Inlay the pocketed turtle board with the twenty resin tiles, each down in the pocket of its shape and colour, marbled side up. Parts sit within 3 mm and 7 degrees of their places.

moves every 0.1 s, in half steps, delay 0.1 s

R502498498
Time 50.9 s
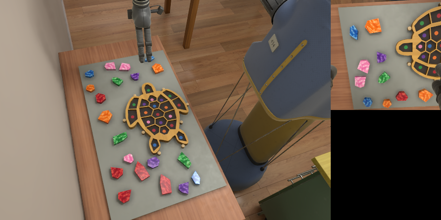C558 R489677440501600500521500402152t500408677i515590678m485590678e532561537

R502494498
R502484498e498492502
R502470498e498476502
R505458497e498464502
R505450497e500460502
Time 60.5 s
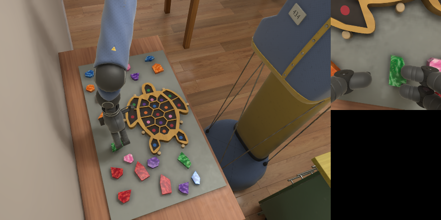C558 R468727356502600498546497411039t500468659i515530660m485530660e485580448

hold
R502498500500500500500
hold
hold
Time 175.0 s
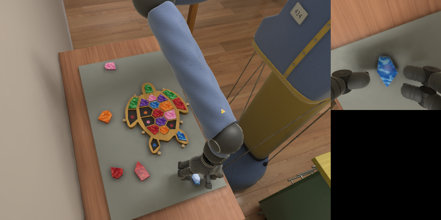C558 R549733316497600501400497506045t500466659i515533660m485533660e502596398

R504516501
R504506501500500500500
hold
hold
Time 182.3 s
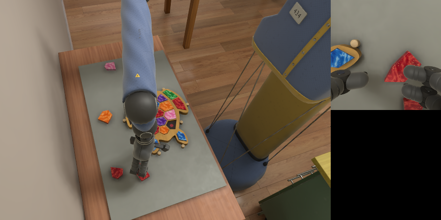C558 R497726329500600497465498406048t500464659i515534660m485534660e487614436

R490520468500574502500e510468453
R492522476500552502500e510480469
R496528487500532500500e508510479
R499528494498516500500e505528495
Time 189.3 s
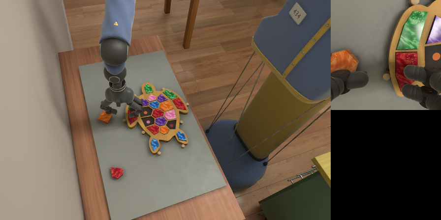C558 R469727383504600500600496495049t500463660i515535661m485535661e482582474

R427528501502536502500e496540487
R459524501500520502500
R486518500500510502500
hold
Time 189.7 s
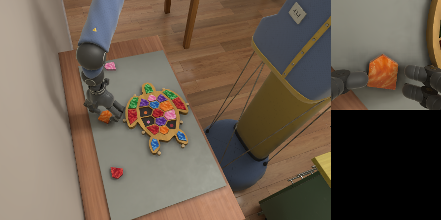C558 R453733383505600500595495469050t500463660i515536662m485535661e482589471

R502496498
hold
R502498500
R502502500
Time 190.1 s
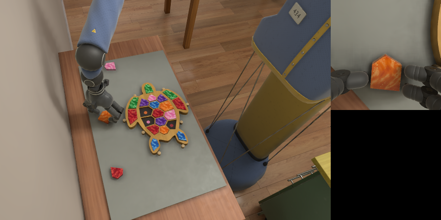C558 R452733383504600499595496468050t500463660i515536662m485535661e482590471

R504506499500498502500
R504508499
R504506499
hold
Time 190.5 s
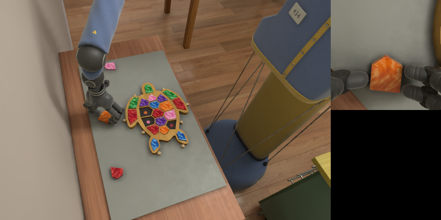C558 R452735383503600499595497469050t500463660i515536662m485535661e482590471

hold
hold
Rt500505499i500495498m500495499
hold
hold
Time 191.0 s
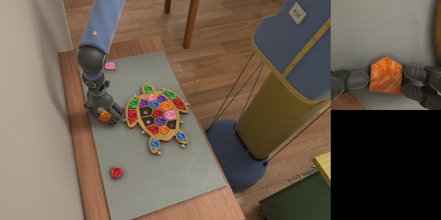C558 R452736383503600499595497469046t500465659i515534661m485534661e482591471

Rt500504500i500495500m500495500
Rt500506500i500495500m500495500
Rt500502499i500499500m500499500
Rt500504498i500499499m500499499
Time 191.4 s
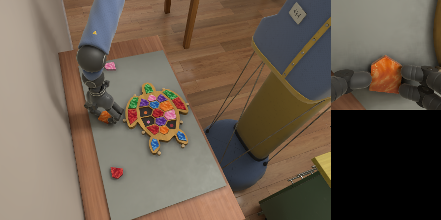C558 R452735383503600499595497469040t500468660i515530661m485530661e482591471

R502500500i500498498m500498498
R502492500t500504498
R502478498t500504498i500497499m500497499
R510464500500506502500m500496499
R526454503500514500500
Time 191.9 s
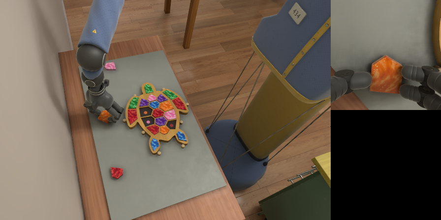C558 R452733383503600499595497468040t500469659i515531660m485531660e482590472

R548456506500528500500
R570466508500542500500e502494535
R587478513500556500500e502504537
R597488513500562498500e501516539
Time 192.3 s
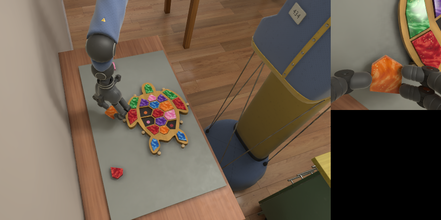C558 R463726384502600498585497447040t500469659i515531660m485531660e482587478

R603496516500566498500e501526539
R605504517500566498500e501528529
R597504515500562498500
R587506511500554498500
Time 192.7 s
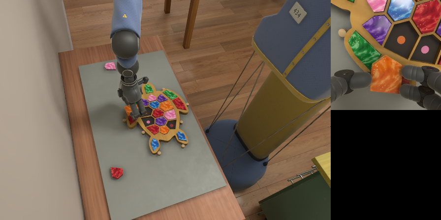C558 R484725388501600498551497414040t500469659i515531660m485531660e483590486

R567510510500542498500
R544508506500528498500
R526508505500516498500
R512502500
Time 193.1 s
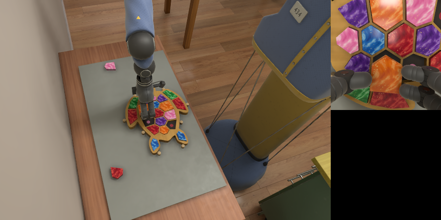C558 R496728390501600497526497403040t500469659i515531660m485531660e483595489

R504498499
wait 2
R502498500
R500502500
R500506500
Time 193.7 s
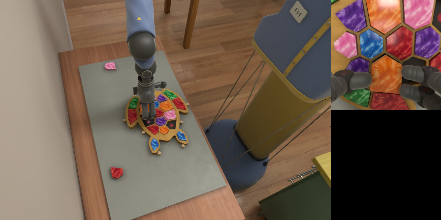C558 R496728390501600497525497403040t500469659i515531660m485531660e483595489

R502506500
R502506500
R502506498
R504508499
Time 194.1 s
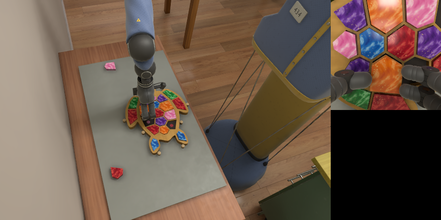C558 R496730390501600497525497403040t500469659i515531660m485531660e483597489

R504508499
hold
hold
hold
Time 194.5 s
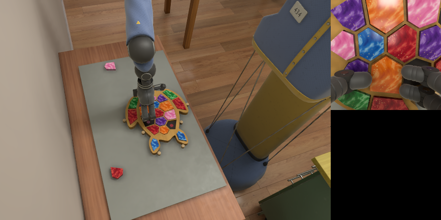C558 R496732390501600497525497403040t500468659i515531660m485531660e483598489

Rt500503499m500497499
R502494498t500501500i500499500m500499500
R502484498t500499500i500501500m500501500
R502474502500502500500t500498500i500503500m500503500
R493468515500510500500t500496500i500504501m500504501e504482525
R480470531500520500500t500495501m500504501e507484542
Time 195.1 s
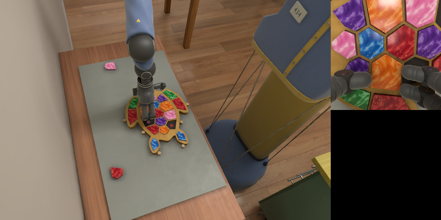C558 R496729390501600497524497403041t500468659i515532660m485532660e483597489

R462480556500536500500e511490565
R446490578500552500500t500498501i500501501e519500587
R435498592500562500500e523510600
R432502600500566500500e527512598
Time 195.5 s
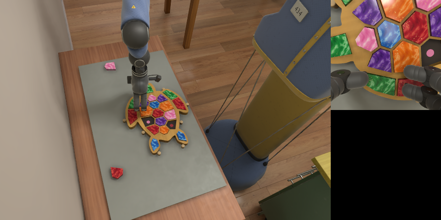C558 R488725401500600497500497400049t500463660i515535661m485535661e485593502

R427492601500568500500
R431498602502568500500
R429498603502570500500
R429498603502570500500e533508575
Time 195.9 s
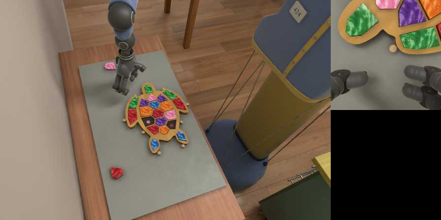C558 R473726422500600497453497412050t500463660i515535662m485536661e491596522

R429502603502568500500e530504568
R429506601502566502500e530510560
R437514590502560502500e524514547
R450520574500550502500e516516535
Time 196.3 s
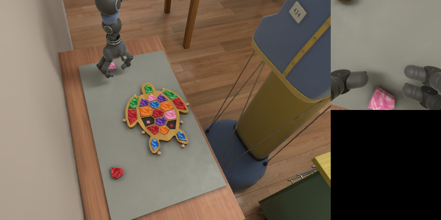C558 R458726444499600498416498446050t500463660i515535662m485536661e498597537

R464524553500536502500
R478526533502522502500
R491528515502510500500
R500526502
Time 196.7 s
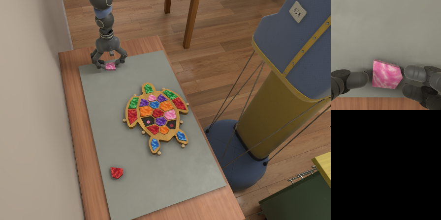C558 R449732457498600499404498471050t500463660i515535662m485536661e501600542

R502514498500500502500
hold
hold
hold
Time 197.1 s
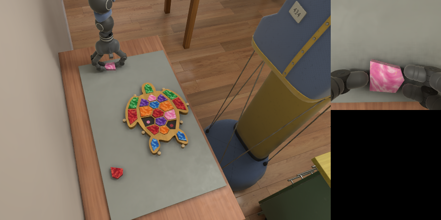C558 R449736457498600499404498473050t500463660i515535662m485536661e501602542

R502496500500504500500t500504498i500496498m500496498
R502496500502508500500t500505498i500495498m500495498
Rm500495499
Ri500495500m500495500
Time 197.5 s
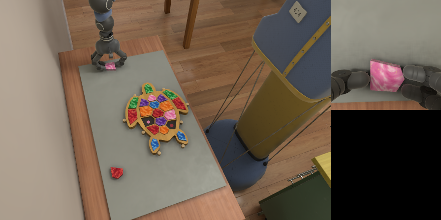C558 R449736458498600500403497475044t500466659i515533660m485533660e501602542

Rt500506500i500495500m500495500
Rt500502500i500499500m500501500
Rt500504499i500499499m500499499
R502496498t500505498i500497498m500497498
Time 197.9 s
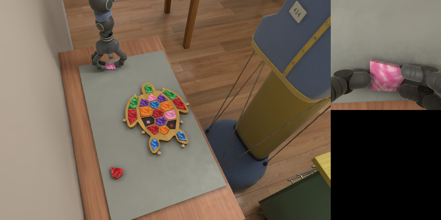C558 R449736458497600500403497476040t500468659i515531661m485531660e501602542

R502484498
R505470497500498500500
R510458488500486500500
R519454473500470500500e495478493
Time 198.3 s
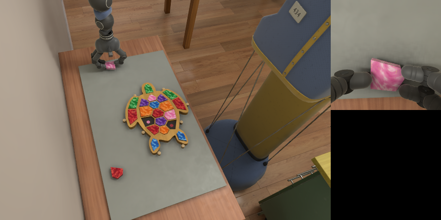C558 R449732457498600500403498474040t500468659i515531660m485531660e501601542

R533458453500446500500e489474480
R544468435500426500500
R552482422500410500500
R553490418500404500500e474486451
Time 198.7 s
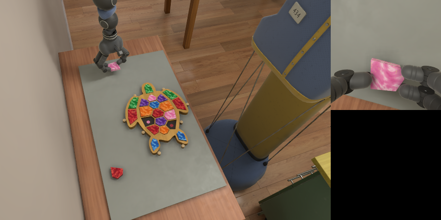C558 R456725447498600499423497437040t500468659i515531660m485531660e500596539

R555496416500400500500
R555496416500400500500
R557500417500400498500e471494432
R557498417500400498500e471488424
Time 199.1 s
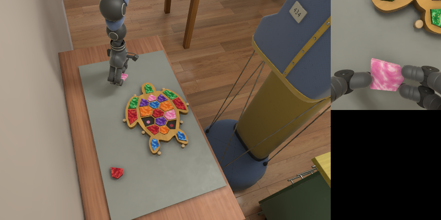C558 R467725429499600497484497401040t500468659i515531660m485531660e494593528

R555496416500400500500e473484424
R556494414500400500500e474488418
R556496414500400500500e476490417
R557498417500400500500e479486413
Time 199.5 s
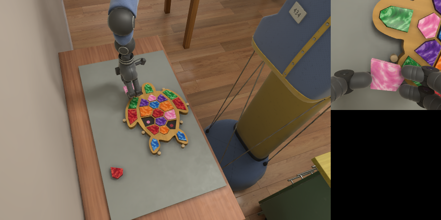C558 R478725412502600498554498416040t500468659i515531660m485531660e488590512

R557498417500400500500e480482405
R555496416500400498500e483484401
R556498414500400498500e487486402
R555504418500402500500e492490399
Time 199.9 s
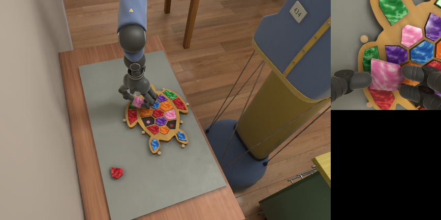C558 R489725394503600500596497473040t500468659i515531660m485531660e484586491

R552504426498412500500e496490408
R541506438498428500500e500494423
R532510457500448500500
R521508473500466500500
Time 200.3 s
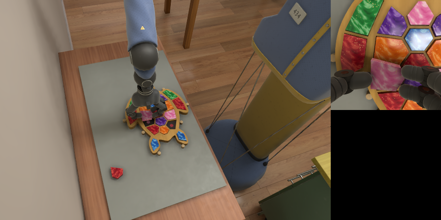C558 R498727380503600502595496532040t500468659i515531660m485531660e482583471

R510504488
R505500497498496500500
hold
hold
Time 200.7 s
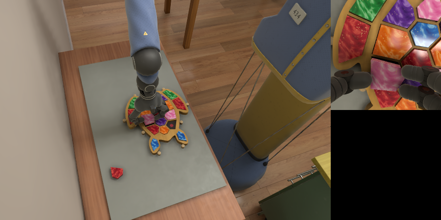C558 R500728377503600502591496542040t500468659i515531660m485531660e482583466

R502498498
R502502498500496502500
R502504498499492504500
R502506498
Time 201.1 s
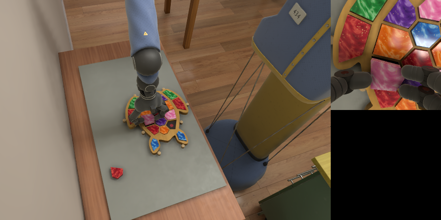C558 R500729377503600501590497543040t500468659i515531660m485531660e482584466

R502506498
R502508498
R502506498
R502506498
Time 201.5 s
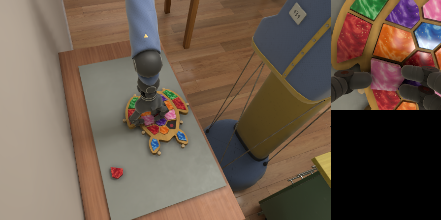C558 R500731377502600501589498545040t500468659i515531660m485531660e482585466

R502504498
hold
hold
R502498500
hold
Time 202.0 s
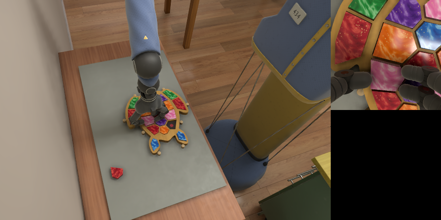C558 R500732377502600501589498545040t500468659i515531660m485531660e482586466

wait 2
R504496499t500502499i500498499m500499500
R504492499t500499500i500499500m500499500
R502484498t500498500i500502500m500502500
R501474496500498500500t500497500i500503500m500503500
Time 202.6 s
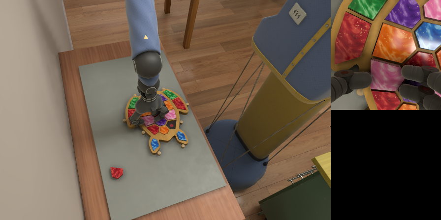C558 R500731377502600501589498545040t500468659i515531660m485531660e482586466

R495468483500492500500t500496501i500504501m500504501
R488468465500482500500
R476480439500470500500t500498500i500502500e506480442
R466492417500460500500m500501500
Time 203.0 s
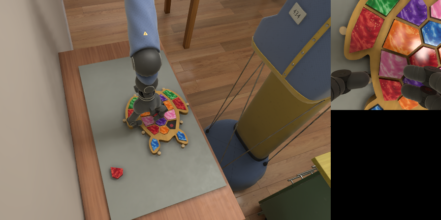C558 R498726372502600501585498553047t500464660i515534661m485534661e483582464

R457496401502452500500
R454498394502448500500
R453496390500446500500
R453498390498446500500e527496391
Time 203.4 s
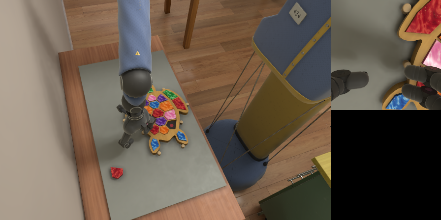C558 R488726352502600503561496579048t500464659i515535661m485535661e485579444

R452500392498446502500
R454504394500448502500
R460512404500454502500e531542406
R466520417500460502500e526556423
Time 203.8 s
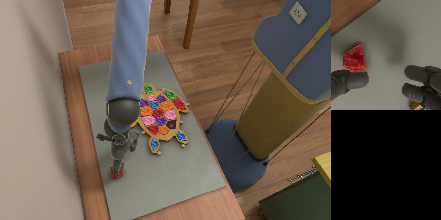C558 R478727329502600504527496596048t500464659i515535661m485535661e492579421

R475528447500472502500e520548445
R486528467499482504500
R497530485e505544483
R501526494498498502500e496550501
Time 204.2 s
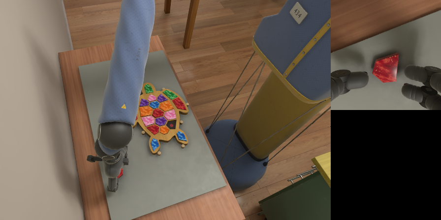C558 R473732319501600504509496600048t500464659i515535661m485535661e497587407

R502518502e495538505
Re500518500
R502498498
hold
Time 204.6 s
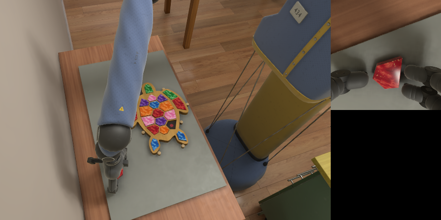C558 R472736319501600503508497600048t500464659i515535661m485535661e496593408

Rt500504499i500495499m500496499
R502498500502504502500m500495499
R502500502502506502500t500504500
Rt500506500i500495500m500495500
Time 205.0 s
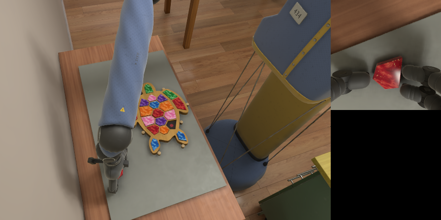C558 R472736319500600504510496599042t500467658i515532660m485531660e496593408

Rt500506500i500495500m500495500
Ri500495500m500495500
Rt500499500i500500499m500499500
Rt500501499i500499499m500499499
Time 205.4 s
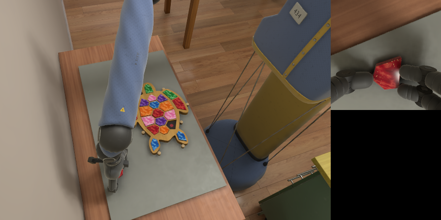C558 R472736319500600504511496599035t500471659i515528660m485528660e496593408

Rm500498499
Rt500503499i500498500
R504496499
R504486499m500497499
R504472501500502500500i500498500
R512458512500510500500t500503498i500497499m500497499
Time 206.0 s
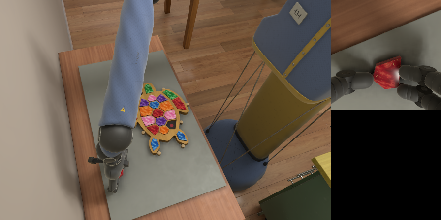C558 R472735319500600504511496599034t500471659i515527660m485528660e496593408

R526452525500522500500
R548460547500538500500
R564470564500554500500
R576482576500564500500
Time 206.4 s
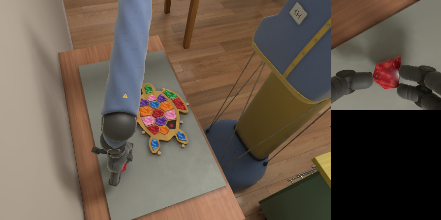C558 R477727324500600503526497596034t500471658i515527660m485528660e492588417

R581492581500570498500
R585498584500572498500e475526583
R585500584502572498500e478524579
R585500582502572498500e480526578
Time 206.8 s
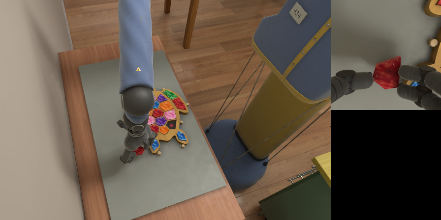C558 R493725341501600502568498573034t500471658i515527660m485528660e486590436

R587498584500574498500
R586504586500572498500
R583502582500570498500
R574506574502562498500e494528558
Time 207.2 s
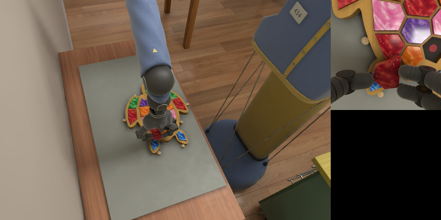C558 R511725358502600501596498529034t500471658i515527660m485528660e483596453

R564510560502554498500e496524544
R545512543502538498500e499522530
R528510525500524498500e498518522
R514506513
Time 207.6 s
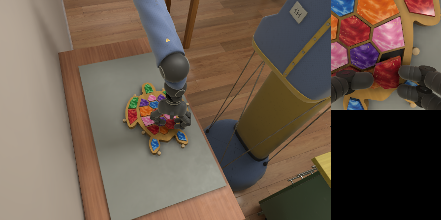C558 R524727371502600500600498491034t500471658i515527660m485528660e482601463

hold
hold
R504500499502500498500
hold
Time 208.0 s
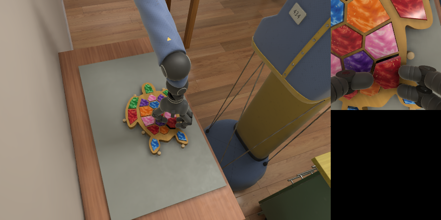C558 R525728373503600500599497486034t500471658i515527660m485528660e482602464

hold
hold
R500500498
R500504498498502500500
R500508498
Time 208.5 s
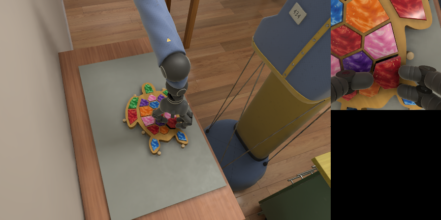C558 R525728373504600501599496486034t500471658i515527660m485528660e482602464

R502508498t500503500i500496498m500497500
R502506498
R502506498500500502500
R502506498
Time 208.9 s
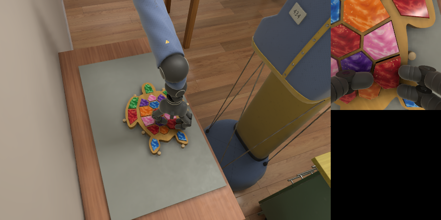C558 R525730373504600500599496485034t500470659i515527659m485527660e482604464

R502506498t500504498
hold
hold
hold
